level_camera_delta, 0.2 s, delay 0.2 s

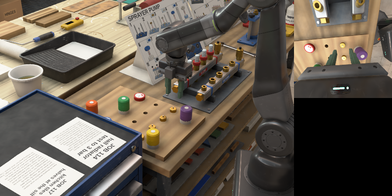R 101 747 1248, 0 100 0, 82 0 -58, 39. Base. Camera 846, 0 53 85, 100 0 0

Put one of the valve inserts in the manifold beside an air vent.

R500532500
